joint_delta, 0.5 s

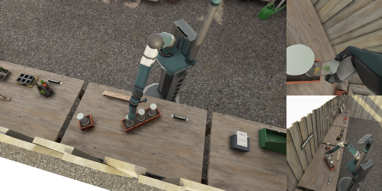R joints -33 44 104 -9 -31, 574 324 185, 28 -19 -94, 55 84 0, 31, tips 15 14 124, 15 76 125, 6 45 64. Torso joints 818. Base. Camera 703 731 1376, -24 -39 -89, -88 48 2

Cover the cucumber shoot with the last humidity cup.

R500500500500500513t500490500i500511500m500499504 B500500500
